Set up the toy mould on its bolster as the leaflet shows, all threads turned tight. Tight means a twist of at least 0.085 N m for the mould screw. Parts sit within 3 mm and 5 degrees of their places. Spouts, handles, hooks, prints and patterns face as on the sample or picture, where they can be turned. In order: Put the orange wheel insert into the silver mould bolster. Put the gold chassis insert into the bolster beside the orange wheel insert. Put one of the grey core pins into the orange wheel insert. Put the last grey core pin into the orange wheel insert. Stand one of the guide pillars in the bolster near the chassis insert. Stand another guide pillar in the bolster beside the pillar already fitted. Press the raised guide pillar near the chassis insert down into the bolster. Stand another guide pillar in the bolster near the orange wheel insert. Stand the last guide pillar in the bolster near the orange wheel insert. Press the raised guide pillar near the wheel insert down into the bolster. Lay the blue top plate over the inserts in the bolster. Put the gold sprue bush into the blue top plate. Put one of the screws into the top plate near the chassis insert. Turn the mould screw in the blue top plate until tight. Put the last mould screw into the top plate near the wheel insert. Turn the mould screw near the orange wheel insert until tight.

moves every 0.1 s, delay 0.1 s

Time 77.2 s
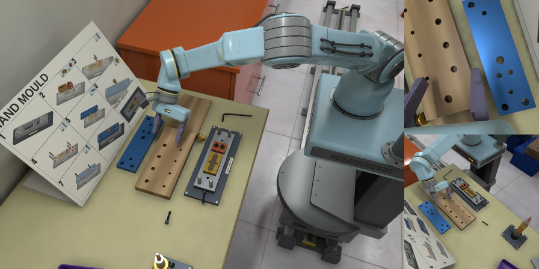C551 R459684398473579445410499543064e536607396

R463508500501493499500
R472506500501495499500
R483503500501497500500
hold
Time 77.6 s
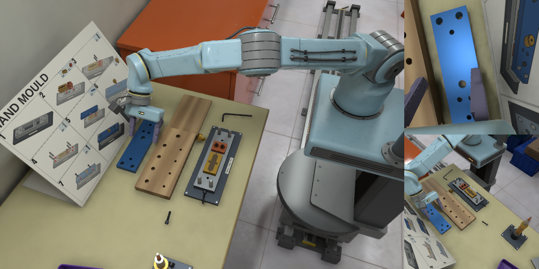C551 R445687399481581445406500534064e528620404

R499500499
hold
hold
hold
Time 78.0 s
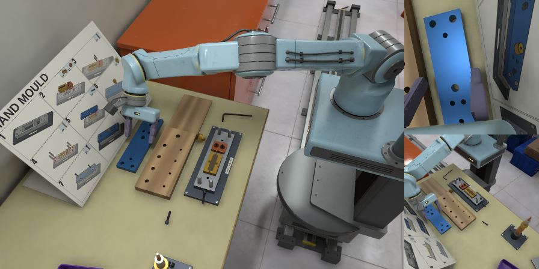C551 R444687399480581445406500534064e528620404

R500501500
R500505501
R501508501
R501510500e499507497
R501511499e499509496
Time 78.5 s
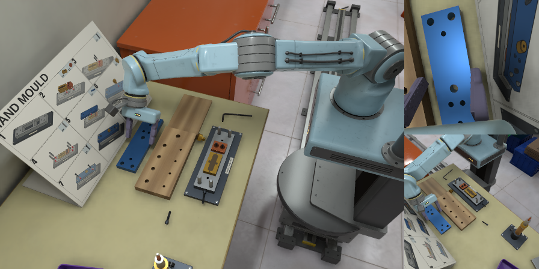C551 R444689399480581445406500533064e528622404

R501510499
R501506500
R501503500
hold
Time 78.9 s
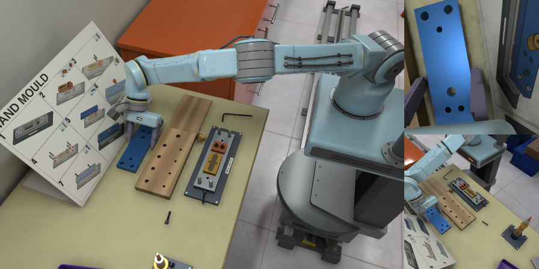C551 R445693399480581445406500534064e528624403

hold
R500500499500499500460
R500500499500499500460
R500500500500500500460
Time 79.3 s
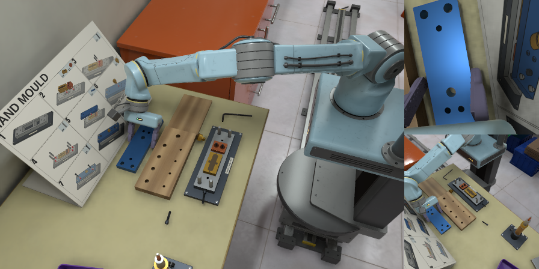C551 R445693398481581445406500533058e528624403

R500500500500500500490
R500500500500500500490
R500500500500500500490
hold
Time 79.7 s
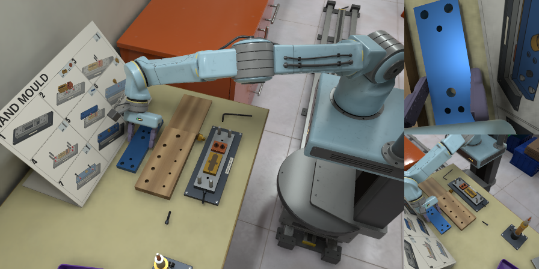C551 R445693398481581445406500533057e528624403

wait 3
R500497500
R500494500
R500490500
R501487500
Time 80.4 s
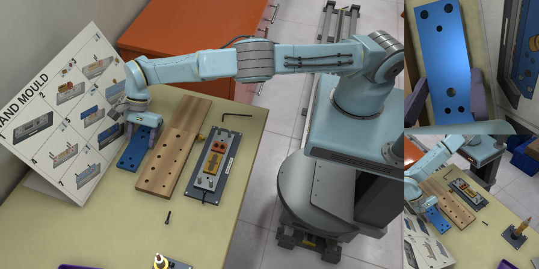C551 R445691398480581445406499533057e528622403

R508483498
R516481495
R528480491
R538482488
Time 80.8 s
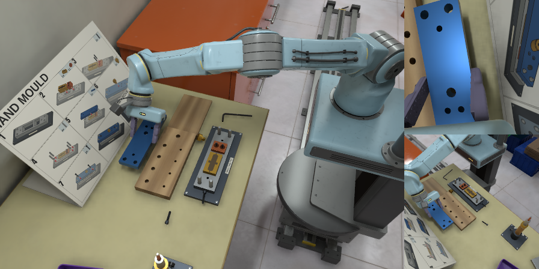C551 R451685396480581445406499533057e533613398

R545483486e528462474
R547485486e530465475
R547487485
R547487485
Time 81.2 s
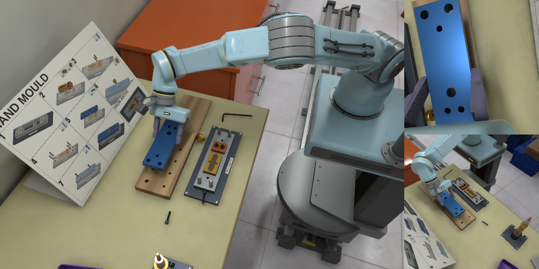C551 R471678390480581445406499533057e545597388

R547489486
R548491486e532473485
R546495486
R543499486
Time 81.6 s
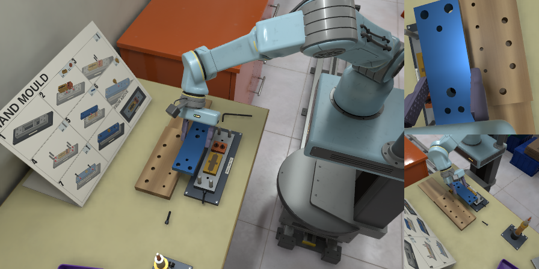C551 R491675384480581445406499533057e559585382

R530503491
R516505496
R505505499
R502503500
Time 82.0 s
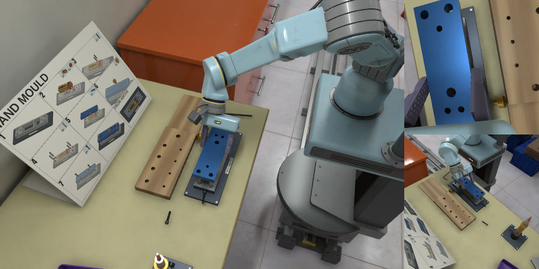C551 R499677381480581445406499533057e564582379

R500502500
R500500500
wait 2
R500499500499500499500
R500501499
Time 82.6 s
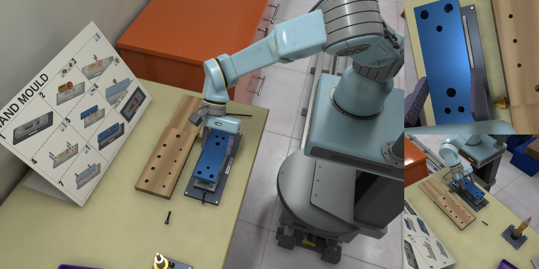C551 R499678381480581445406499533057e563583379

R499504499
R500504499
R500504500
R501504501
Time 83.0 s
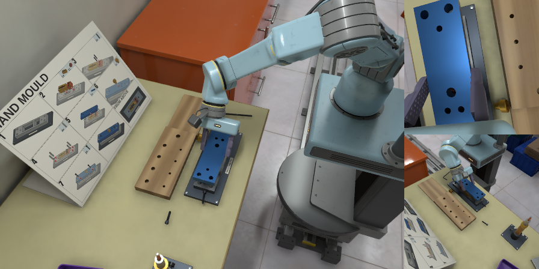C551 R499680380481581445406500533057e562584379

R500505500
R500504500
R500504500
R501504500499501500500
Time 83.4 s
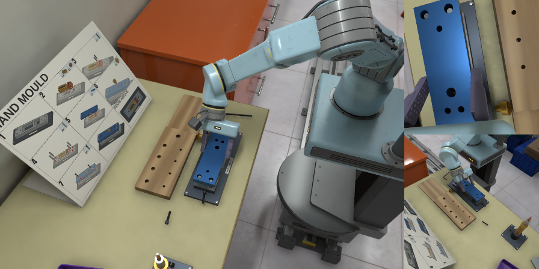C551 R499682381481581445406500533057e561586379

R501504500
R501504500
R500503500
hold
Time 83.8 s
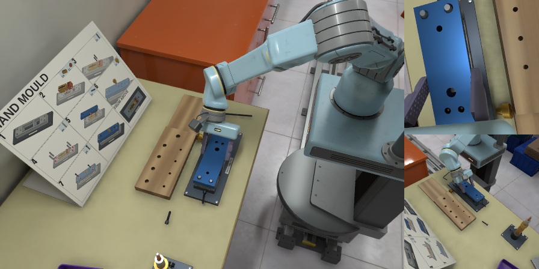C551 R499684380480581444406500534057e560587378

hold
R500500500500500500510
R500499500500500500507
R499498500e500501498
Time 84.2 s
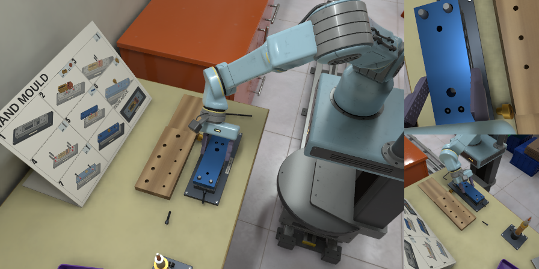C551 R499684380480581445406500534060e560587378

R498498501e499502499
hold
hold
hold
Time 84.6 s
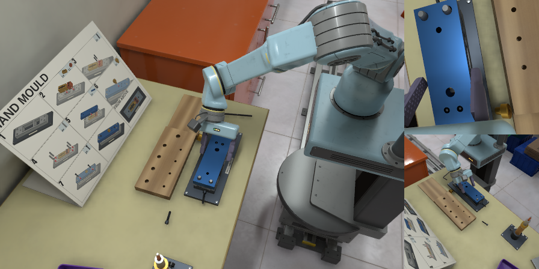C551 R498684381480581444406500534065e560587378

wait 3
R500497500
R500494500
R500490500
R500490500500500500464
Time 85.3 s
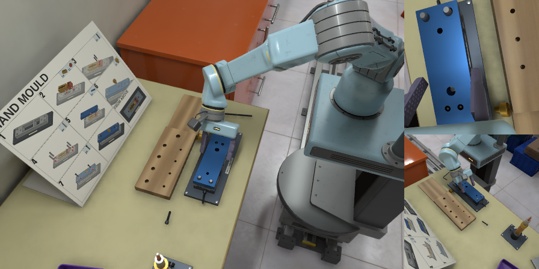C551 R499682381480581445406500534065e561586378

R500493502501503498500
R499497504502506496500
R498499507502510493500
R498499510503513491500
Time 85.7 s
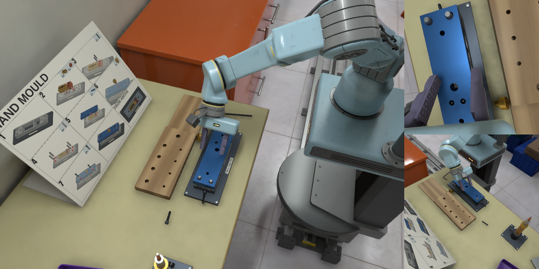C551 R498679382480583447408503539031e563585378

R498499510504514490500
R498499509504515491500
R498500510504515491500
R498501510504514490500e500509491
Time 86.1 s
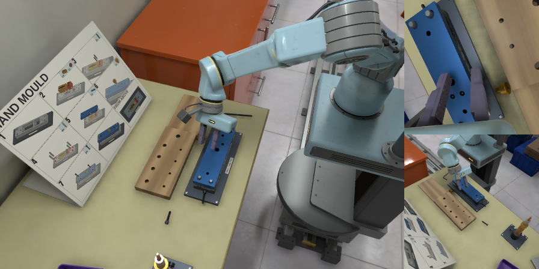C551 R497679386482588456420513559029e564586375

R498502510504514490500
R499503510504514490500
R499503510504514491500
R498502510504515491500
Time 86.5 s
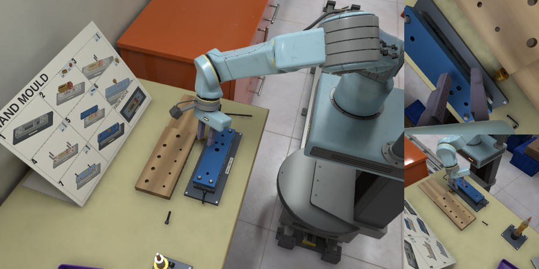C551 R497680391487593464437520575029e563590372

R498502510504515490500
R499502510504514490500
R499502510504514491500
R499502510504515491500
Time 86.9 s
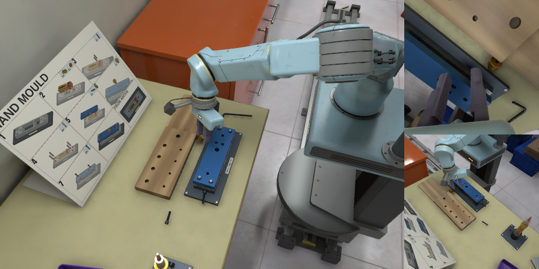C551 R496681395494596472458523588029e561595371

R498502510504515490500
R499503510504514490500
R499504509503514490500
R499505509503514490500
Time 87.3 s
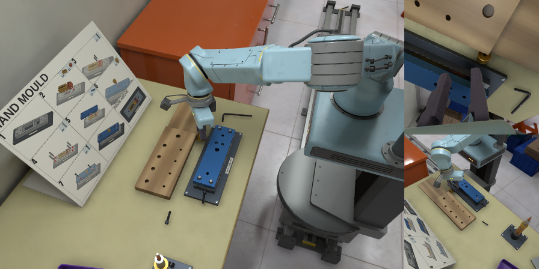C551 R496682399503597478482522596029e557600371

R499505510504514491500
R499505509504514491500
R499504507503512492500
R499503506502508494500
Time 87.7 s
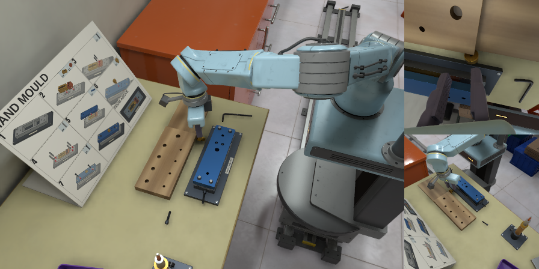C551 R495684403512597481505518598029e553605372

R500501502501504497500
R500500500
hold
hold
